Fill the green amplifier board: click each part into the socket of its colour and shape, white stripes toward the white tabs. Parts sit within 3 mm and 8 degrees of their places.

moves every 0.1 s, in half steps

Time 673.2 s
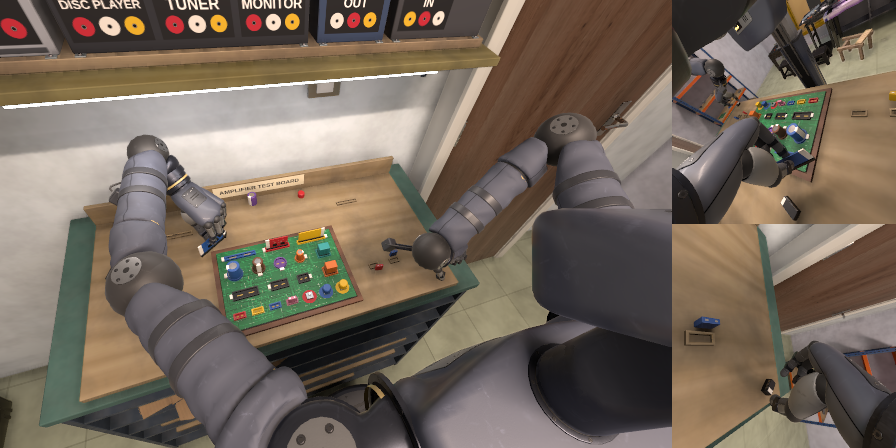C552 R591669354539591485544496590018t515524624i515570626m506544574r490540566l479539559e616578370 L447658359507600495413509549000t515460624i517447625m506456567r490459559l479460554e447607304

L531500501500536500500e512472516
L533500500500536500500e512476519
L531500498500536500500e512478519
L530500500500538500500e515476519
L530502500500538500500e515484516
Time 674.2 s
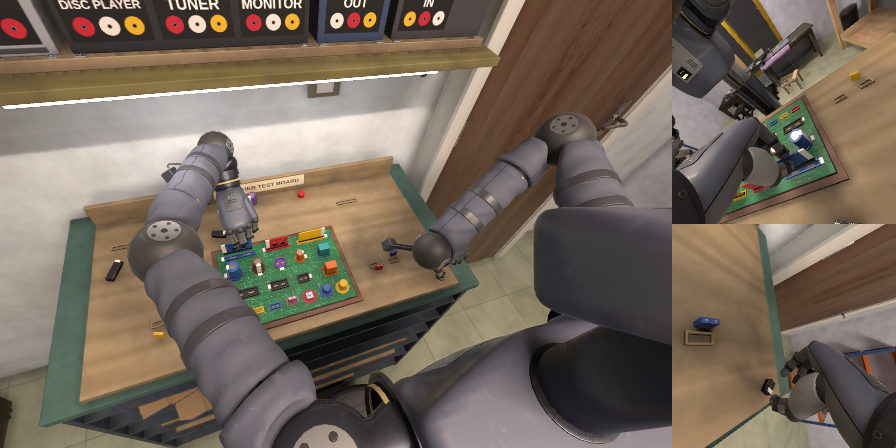C552 R591669354539591485544496590018t515524624i515570626m506544574r490540566l479539559e615578370 L461662359504600492456509589000t515460624i517447625m506456567r490459559l479460554e453599312

L503518500
L500508500
L500502500
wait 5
R499502499
hold
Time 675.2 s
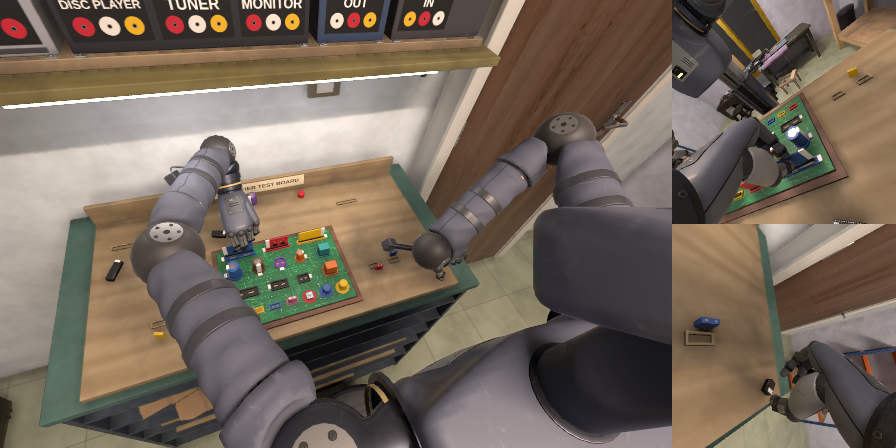C552 R591669354539591485544496590018t515524624i515570626m506544574r490540566l479539559e615578370 L461664359503600492457509590000t515460624i517447625m506456567r490459559l479460554e454601312

hold
hold
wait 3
L500506500494500497500e516494518
L500510503490500495500e532494528
L500510503492500497500e528498521
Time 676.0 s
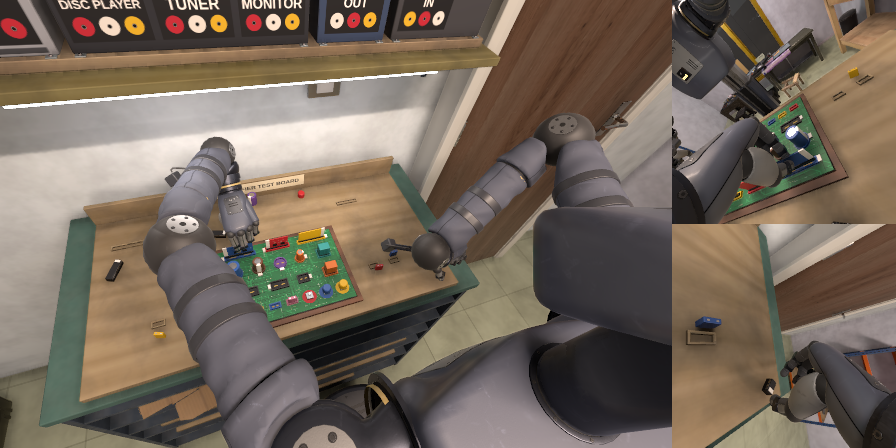C552 R590669354539591485544496590018t515524624i515570626m506544574r490540566l479539559e615578370 L461665360505599488457514589000t515460624i517447625m506456567r490459559l479460554e457600315

L501512501
L500510500
hold
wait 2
Lt501497499i501504499
Lt500499500i500501500
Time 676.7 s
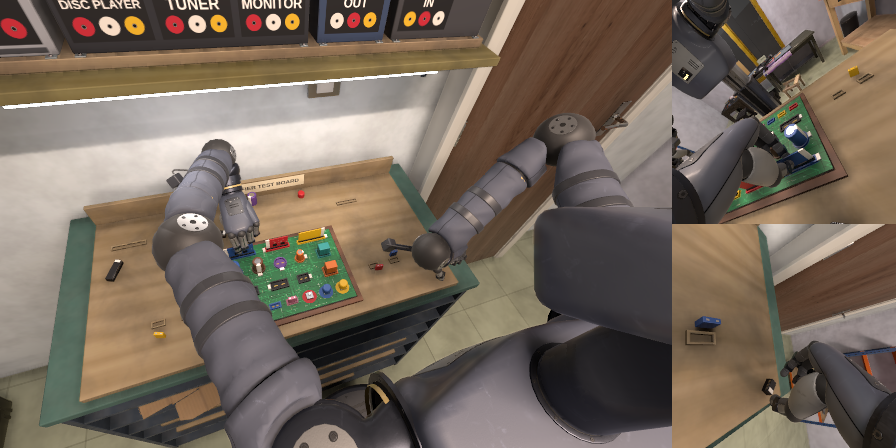C552 R590669354539591485544496590018t515524624i515570626m506544574r490540566l479539559e615578370 L461666360506599487457515589000t515460624i517447625m506456567r490459559l479460554e459600317

Lt500501500i500499500
Lt500502500i500498500
Lt500504500i500497500
Lt500504500i499496500
Li499496500m500500501r500500501l500500501
Lt500502500i499496500m500501503r500500502l500500502
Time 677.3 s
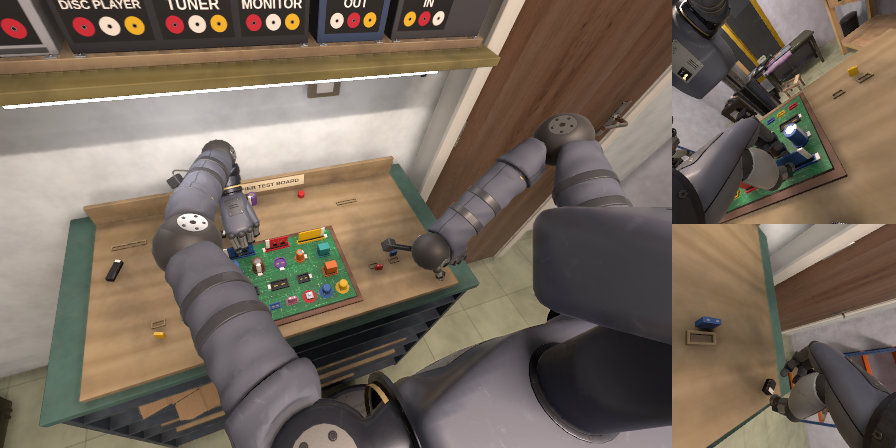C552 R590669354539591485544496590018t515524624i515570626m506544574r490540566l479539559e615578370 L461667360506599487457515589000t515465624i516443625m506456567r490459560l479460554e459601317

Lt500502500m500502504l500500503
Lm500501504r500500502
Li500498500r500500502
L500498500m500500502r500500502l500500502
L500492500m500499502r500500502
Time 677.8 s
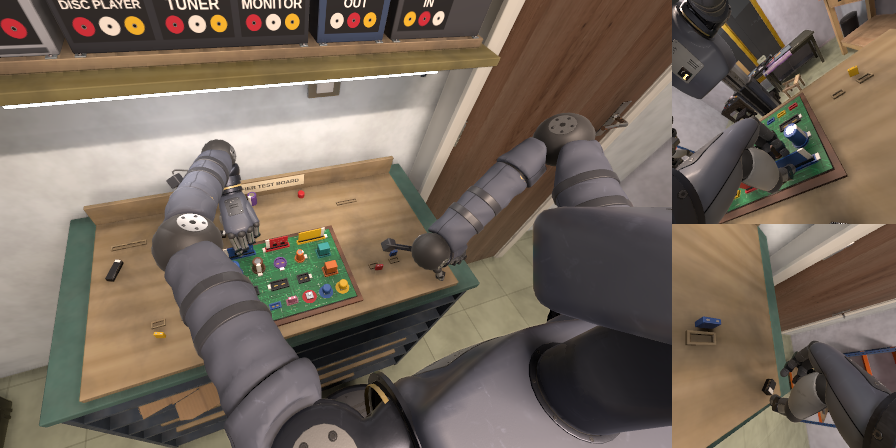C552 R590669354539591485544496590018t515524624i515570626m506544574r490540566l479539559e615578370 L461666360506599487457514589003t515466624i516439625m506458572r490459563l478460558e459601317

L500474500r500500502
L500458497501500501500m500499501r500500502l500501501e488460492
Re500502500 L505468485513500505500t500501501e459444467
L511486474522500509500m500500501
L511500474520500506500l501500500
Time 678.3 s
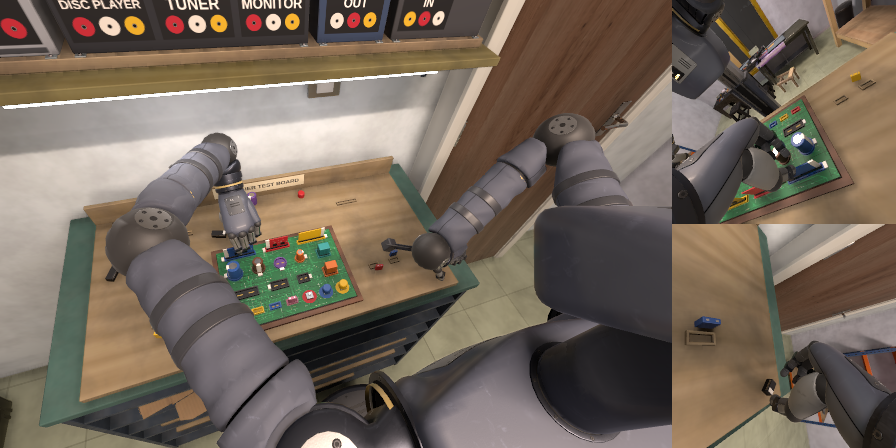C552 R590669354539591485544496590018t515524624i515570626m506544574r490540566l479539559e615578370 L462660356501600497457503590004t515467625i516439625m506457574r490459565l478461559e451591310

L505506487511500503500
L503520497
L503528503
R501500501 L501534501
L500542497
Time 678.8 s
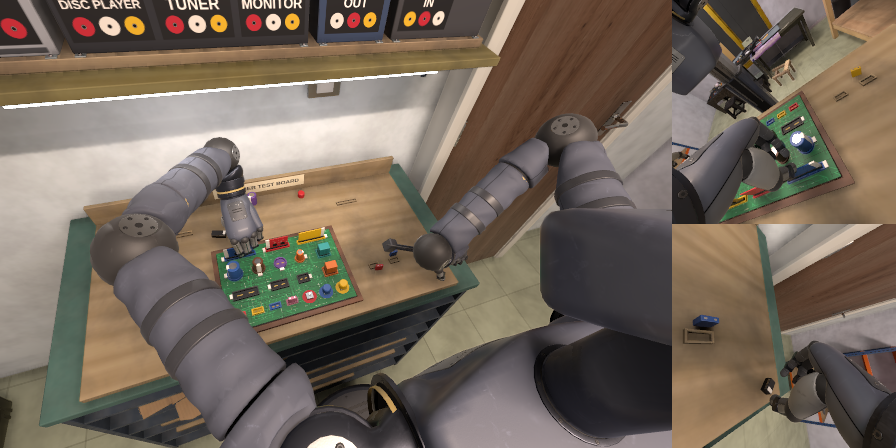C552 R591669354539591485544496590018t515524624i515570626m506544574r490540566l479539559e615578370 L463662356499600502456498590003t518465624i516439625m506457574r490459566l479460559e448590307

L499544496t497502500
L496542496t496502501
L497524497t495502501
L499500496t495503502e501498501
L499486496e500492500
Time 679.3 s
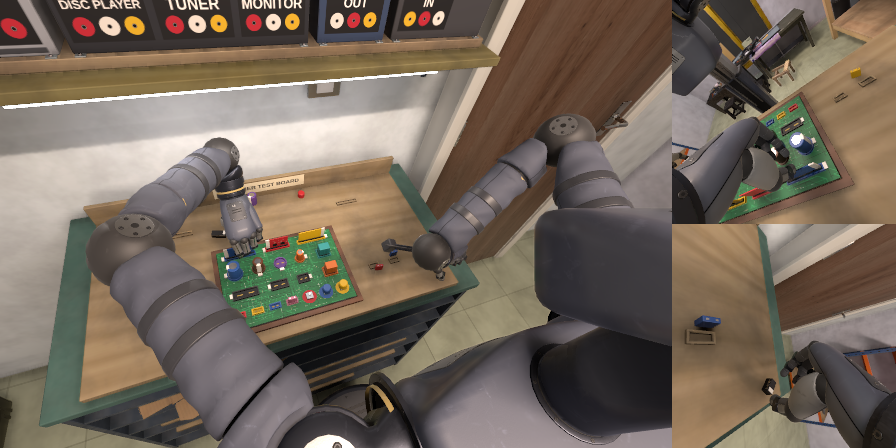C552 R590669354539591485544496590018t515524624i515570626m506544574r490540566l479539559e615579370 L463661356499600501457499590005t514468625i516439625m506457574r490459566l479460559e448589306

L500476500t496503501e503488503
Re493492498 L501478499t501500500
Lt502499499
hold
hold
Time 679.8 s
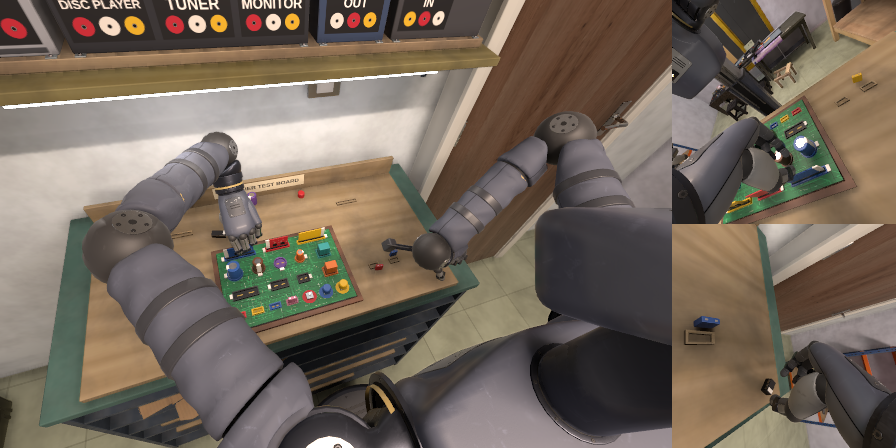C552 R591669354539591485544496590018t515524624i515570626m506544574r490540566l479539559e615577370 L463658356500600500457500590005t514468624i516439625m506457574r490459566l479460559e448587306

hold
hold
R506500497500502500500
R510502496
R509512497
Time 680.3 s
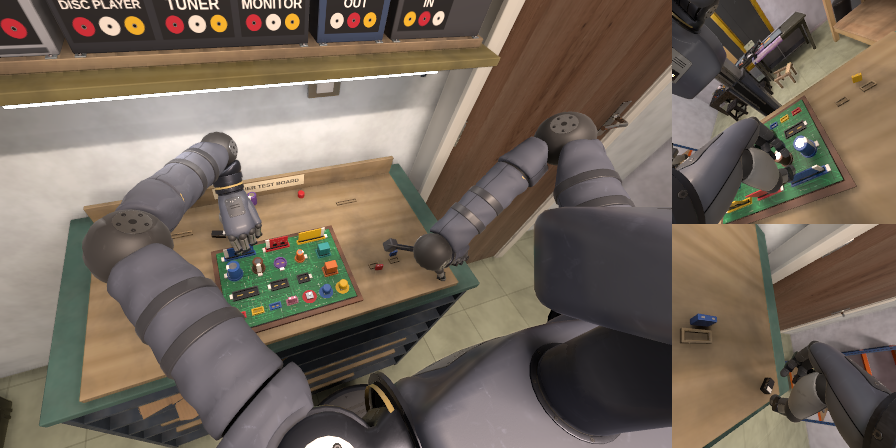C552 R592669353539591484545496589018t515524624i515570626m506544574r490540566l479539559e615578370 L463658356500600500457500590005t515468624i516439625m506457574r490459566l479460559e448587306

R503522500
R500524500
R500520500
R500512500
hold
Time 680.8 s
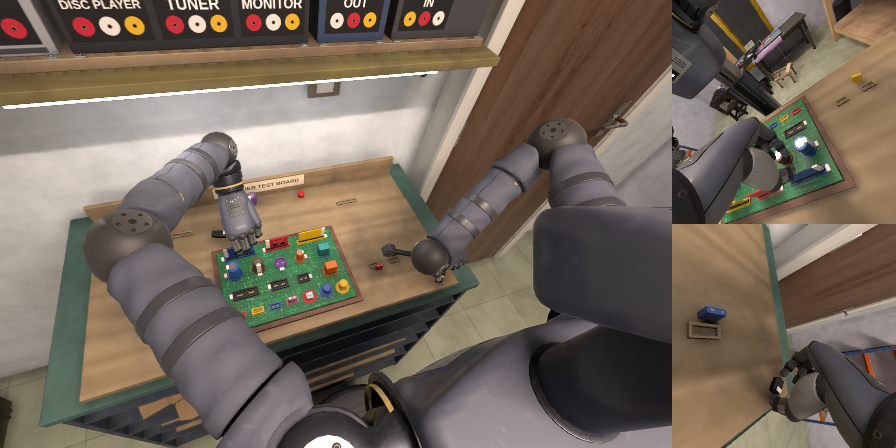C552 R592674354539591484545496589018t515524624i515570626m506544574r490540566l479539559e614581371 L463658356500600500457500590005t515468624i516439625m506457574r490459566l479460559e448587306

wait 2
Rt500505500i500495500
hold
Rt500505500i500494500
Rt500504500i500494500
Rt499504500i500494500
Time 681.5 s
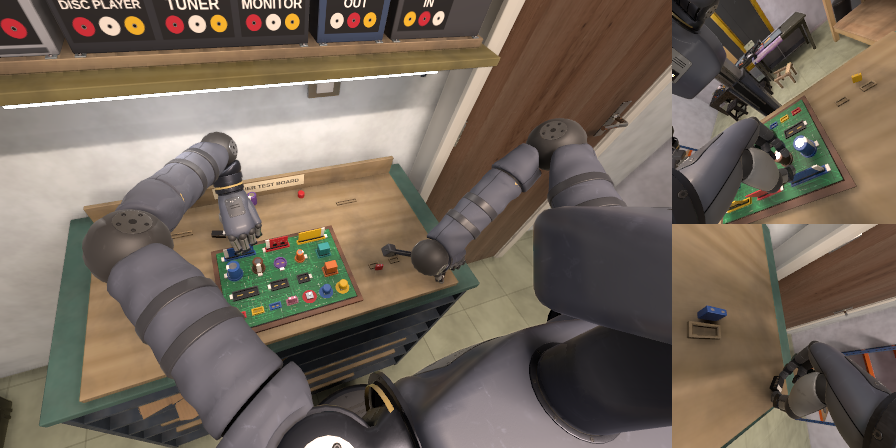C552 R592674354539591484545496589010t515529624i515564626m506544574r490540566l479539559e614582371 L463658356500600500457500590005t515468624i516439625m506457574r490459566l479460559e448587306

Rt500501499i500497499
Rt500507498i501493497m500500499r500500499l500500499
Rt501513496i502488495m500500497r500500497l501500497
Rt502515496i502487496
Rm500500497r500500497l501501497
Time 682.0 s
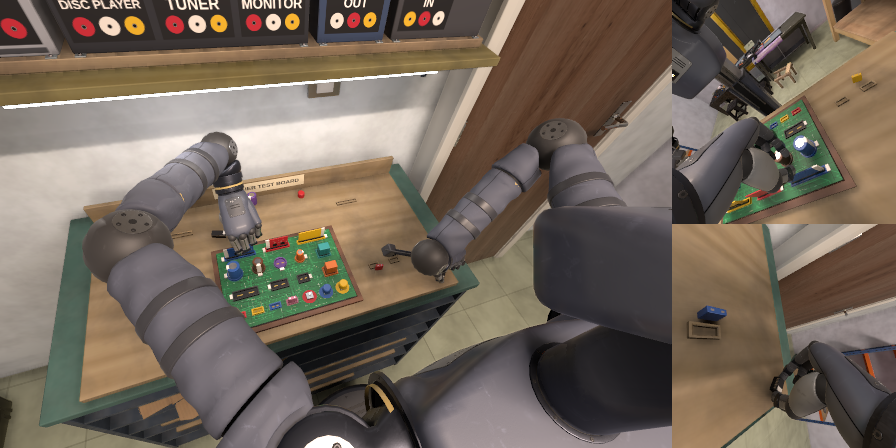C552 R592674354539591484545496589008t515529624i516561625m507544572r491540563l479539557e614582371 L463658356500600500457500590005t515468624i516439625m506457574r490459566l479460559e448587306

Rm500500497r500500497l501500498
Rm500500497l500500498
Rm500500497r500500497l500500498
R500488500 L497492500500496500500t500509500i499491500
R500466500m500500497r499500497l500501498 L492478500500490500500t500518500i499482500
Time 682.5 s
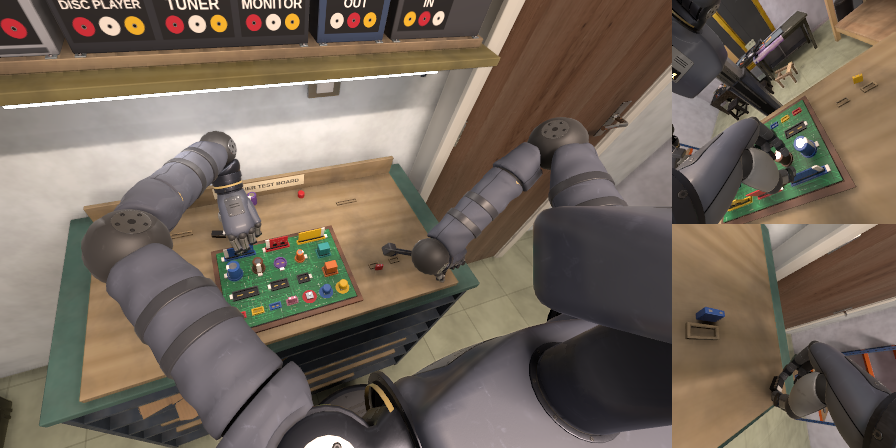C552 R592672354539591484545496589008t515530624i515561625m507544567r491540559l479540554e614581371 L462657356500600500455500589012t515472624i515434625m507457574r490459566l479460559e448587306

R489446500500492500500 L482474498500482500500t500522500i499478500
R472436493500478500500m500500497r500501498l500501498 L473478495500472500500
R458444493500468500500 L468486495500466500500
R451464494500464500500 L463494496500464500500
R449482492500464500500m500501498r499501499l500501499 L463498496500462500500
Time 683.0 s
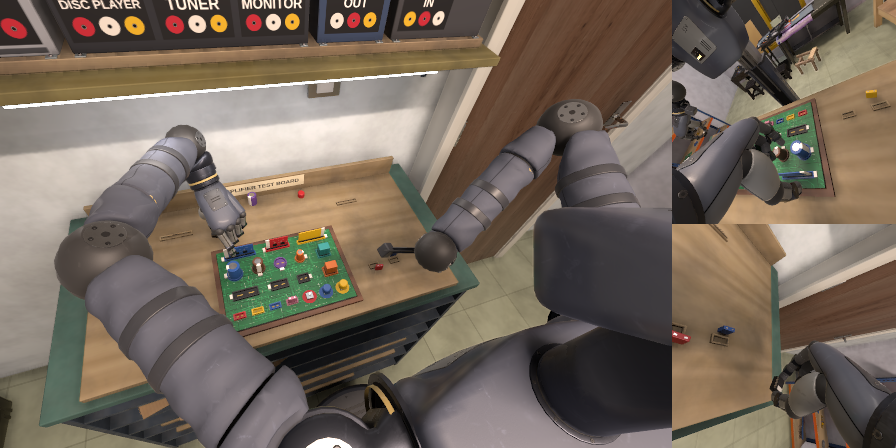C552 R583659353542591495522496597008t515530624i515562625m507544564r491541557l479541551e611571368 L454653355500600500431500573040t514491624i515415625m506457574r490459566l479460559e443587301

R449494492500462500500e452486493 L465498494500462500500e483500475
R451498494500462500500 L465498494500464500500e484498477
R452498493500462500500r500502500 L465500494501464499500e483504475
R451500491500462500500 L465500494501462499500e483502475
R449500492500462500500 L466500496500462500500e484504477
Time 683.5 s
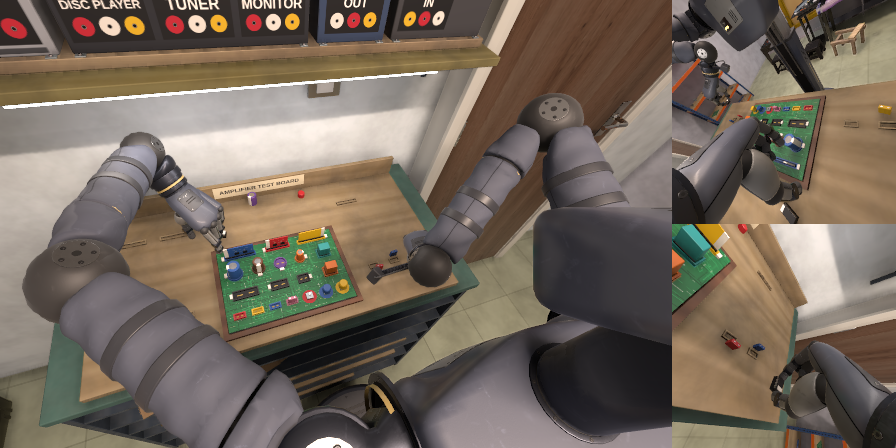C552 R569659351542590510486496599009t515530624i515562625m507545562r490543556l478542551e600568366 L445652353501600500410501544040t515492624i515415625m506457574r490459566l479460559e439587294

R451500494500462500500 L466500496500464500500e485502475
R452500493500462500500 L466500493500464500500
R452500493501462501500e490516504 L465498494500464500500
R452500493500462503500e501520507 L465500494500464500500
R456500494499462501500e501518504 L466500496500464500500
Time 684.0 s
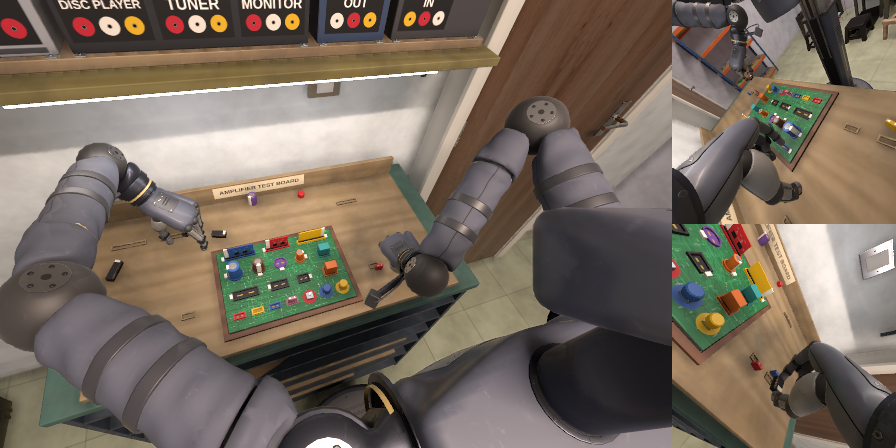C552 R555659350535590524452496588009t515530624i515562625m507545562r490543556l478542551e595570365 L435652352501600500401501511040t515492624i515415625m506457574r490459566l479460559e435588287

R454500494500462500500e507526510 L466500496500464500500
R454500494500462500500e515538513 L465500494501462499500
R454500494499462501500e514532509 L465500494501462499500
R454500494500462503500e518532511 L466498496500464500500
R454500494501462501500e519542512 L468500495500464500500
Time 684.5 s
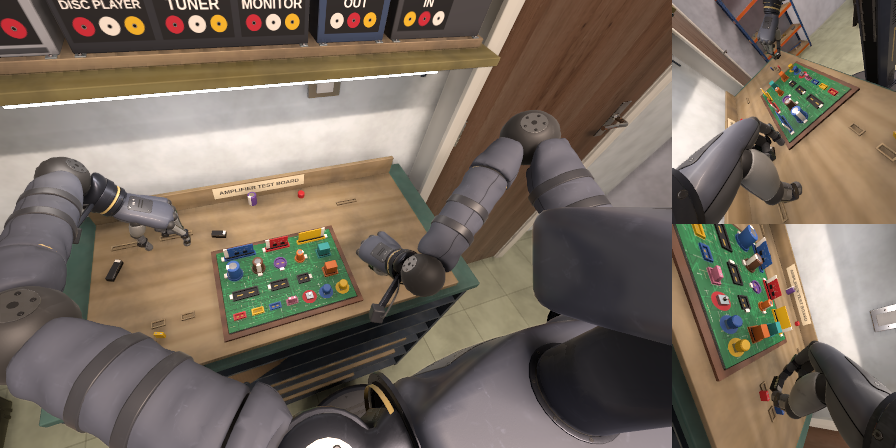C552 R542659349525590535424496565009t515530624i515562625m507545562r490543556l478542551e598577368 L426652351501600500403502476040t515492624i515415625m506457574r490459566l479460559e431589280

R455500496500464500500e518534511 L468500495500464500500e490512466
R455500496499462501500e510508502 L465498494500464500500
R454500494499462501500 L463500493500464500500
R454498494501462501500 L465500494500462500500
R454500494501462501500 L466500496501462501500
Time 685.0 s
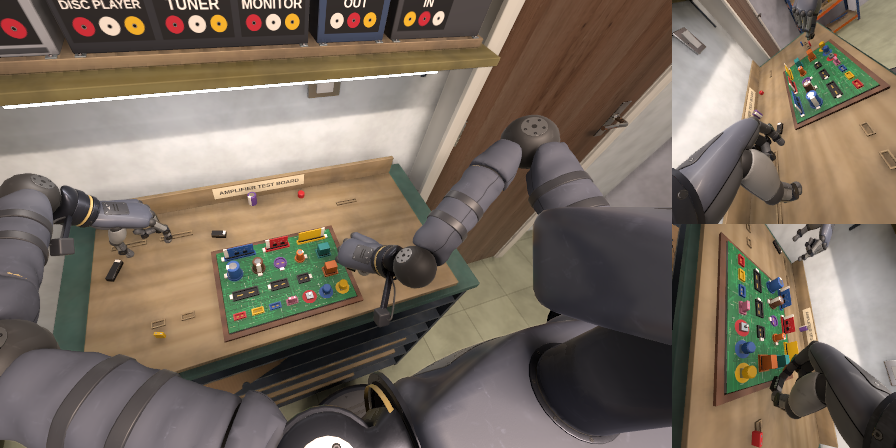C552 R528659347511590542406496534009t515530624i515562625m507545562r490543556l478542551e600580369 L416653349502600500417502444040t515492624i515415625m506457574r490459566l479460559e429590271

R455500496500462500500 L466498496501464501500
R456500497499462501500 L466498496500464500500
R455500498499462501500e500488497 L465500494500464500500
R453500497499462501500e503498500 L465500494501464499500
R454500494500462500500e503516503 L466500496503464500500
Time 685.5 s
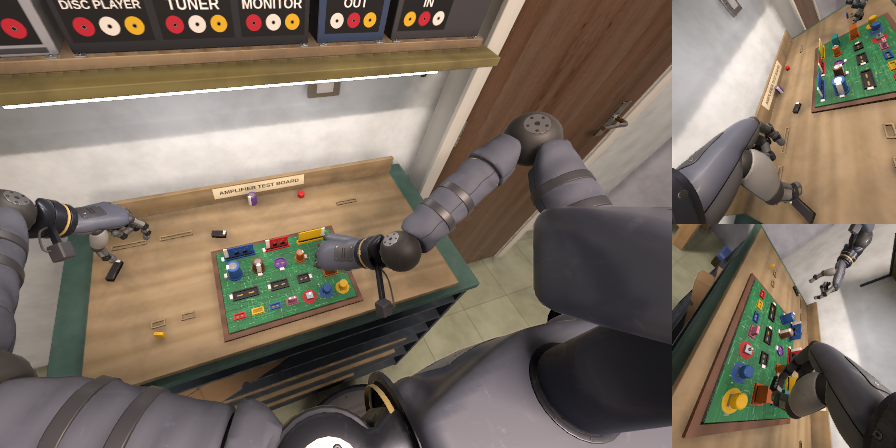C552 R515659346496591542400496499009t515530624i515562625m507545562r490543556l478542551e600578369 L406652348502600502441502419040t515492624i515415625m506457574r490459566l479460559e427590264

R455504496500462500500 L465500494501462501500
R455510498499462501500 L466500496500462500500
R458518498499464501500 L468502495500464500500
R463528499499470501500 L465506494500464500500
R473534498500478500500 L465514494500464500500
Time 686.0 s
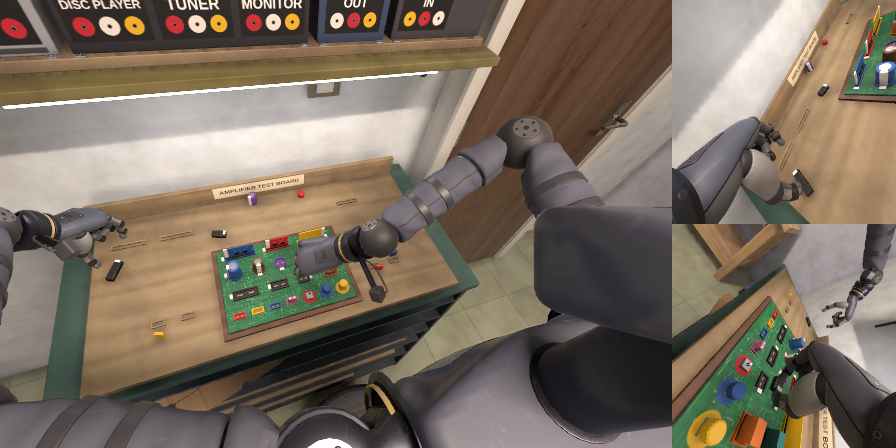C552 R503664346483591539406496468009t515530624i515562625m507545562r490543556l478542551e596581368 L397653347501600502473502404040t515492624i515415625m506457574r490459566l479460559e426590257

R487534498 L466524496500464500500
R497526500500496503500 L470540495501468501500e500502494
R500516500 L477556496501474501500
R500506500500500500500 L487556498500484500500
L493546498
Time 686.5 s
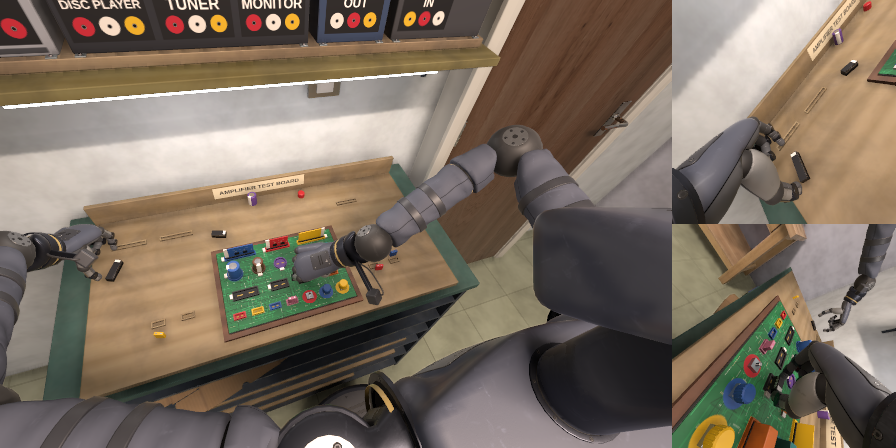C552 R502669346481590538407496464009t515530624i515562625m507545562r490543556l478542551e595586369 L391666346501600502496502400040t515492624i515415625m506457574r490459566l479460559e426592257

L497528500
L500514500501500501500
R503498500 L503504500
hold
hold
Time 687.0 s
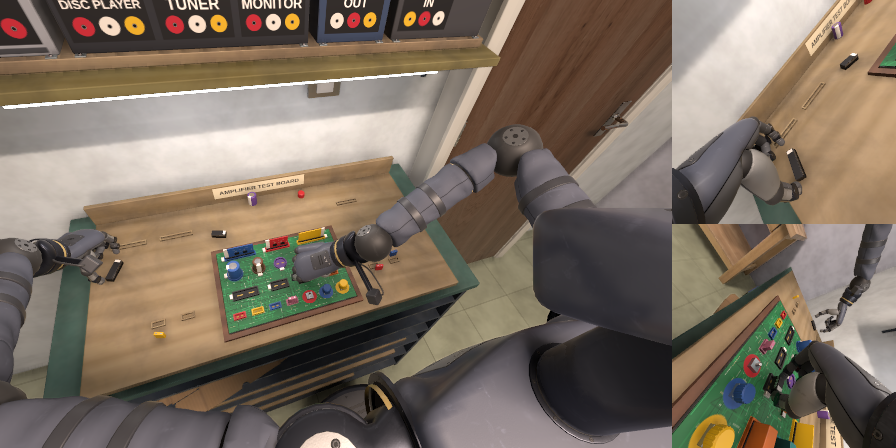C552 R502669345481590538407496464009t515530624i515562625m507545562r490543556l478542551e595585369 L390669346500600503496503400040t515492624i515415625m506457574r490459566l479460559e426594258

hold
hold
hold
R499506499 L501512501
R497510500 L501524504
R497510500 L500526503
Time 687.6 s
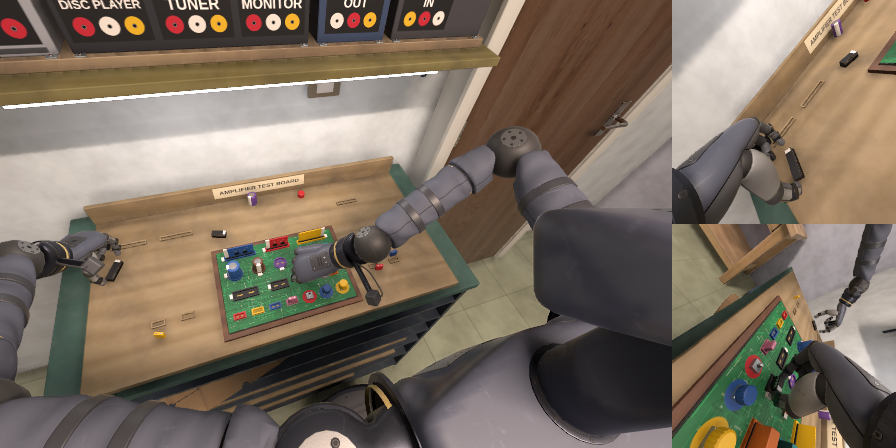C552 R502670345481590538407496464009t515530624i515562625m507545562r490543556l478542551e594587369 L390671346500600503496503400040t515492624i515415625m506457574r490459566l479460559e426595259

R499508501e506516503 L499518501
Re508524503 L500510500
R504506499
R503508500
hold
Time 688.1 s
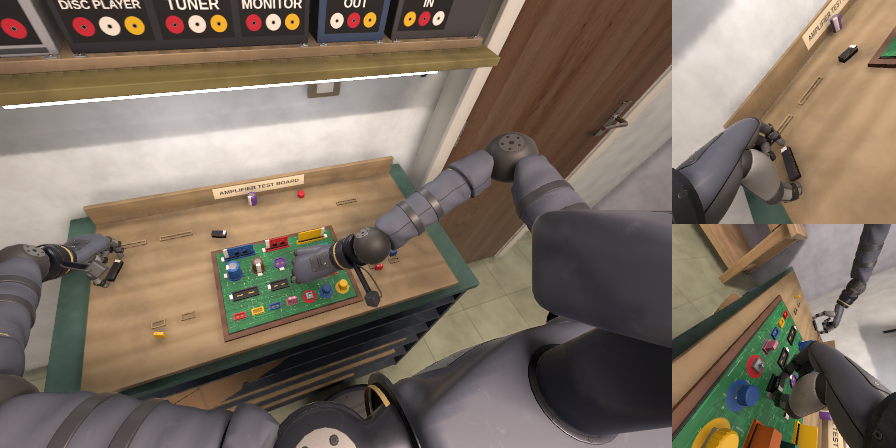C552 R502670345481590538407496464008t514530624i515562625m507545562r490543556l478542551e596590369 L390674346500600503496503400040t515492624i515415625m506457574r490459566l479460559e427597260

hold
hold
R501506501
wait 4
L499500501
hold
hold
Rt504513496r500500499
hold
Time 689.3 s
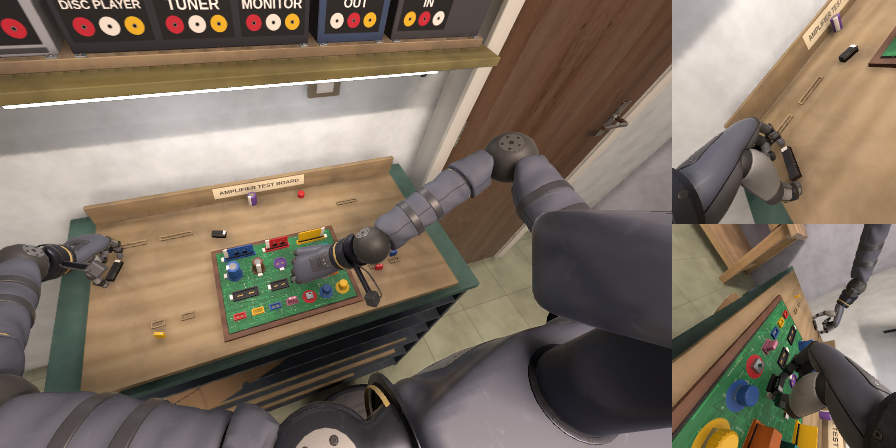C552 R502670345481590539407496464008t514530624i515562625m507545562r490543556l478542551e596590369 L390674346500600503496503400040t515492624i515415625m506457574r490459566l479460559e427597260

hold
hold
hold
hold
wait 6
R501502501504506502500
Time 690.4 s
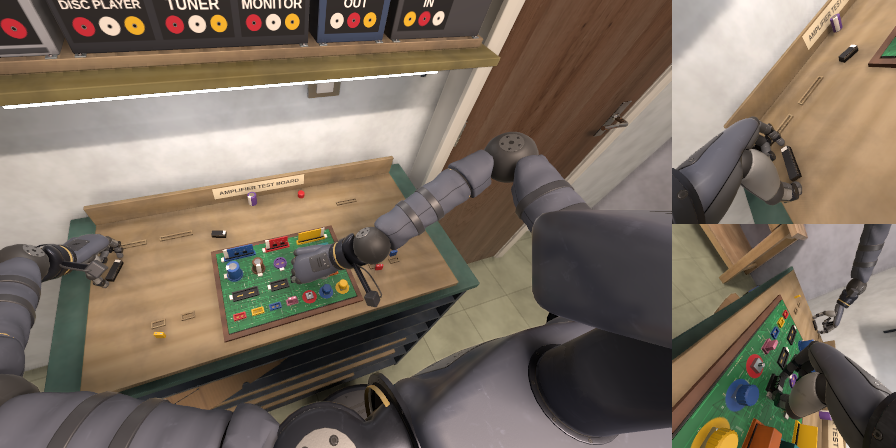C552 R502670345481590539407496464008t514531624i515562625m507545562r490543556l478542551e596590369 L390674346500600503496503400040t515492624i515415625m506457574r490459566l479460559e427597260

R501498501508510503500
R499500501
R499504501
R503504500501500501500 L500500500
R504506499
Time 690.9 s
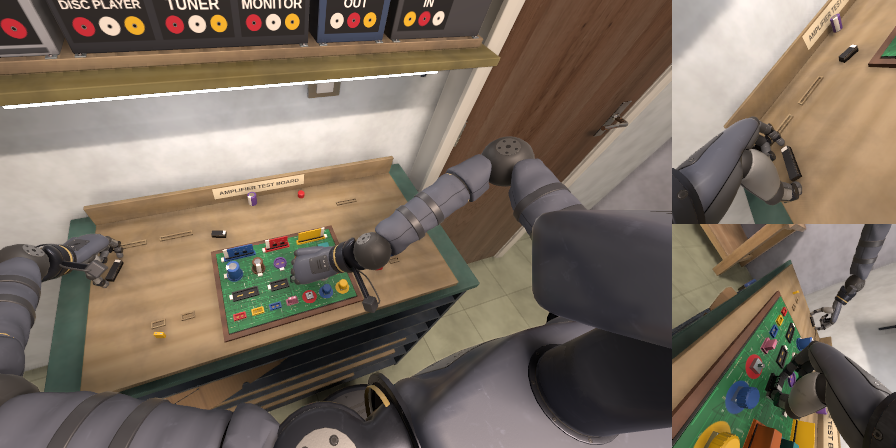C552 R502670346482588543405496468008t516531624i515562625m507545562r490543556l478542551e596593369 L390674346500600503496503400040t515492624i515415625m506457574r490459566l479460559e427597260

R501506501
hold
hold
hold
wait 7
Rt504512497i502486495
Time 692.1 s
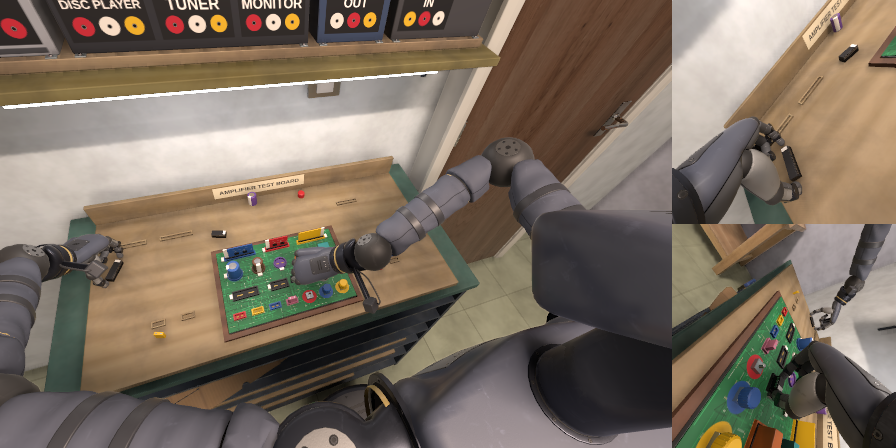C552 R502670346481588543405496468008t515531624i515562626m507545562r490543556l478542551e596593369 L390674346500600503496503400040t515492624i515415625m506457574r490459566l479460559e427597260

hold
hold
R500500503493496498500
R500496506487492498500
R500500506489492500500
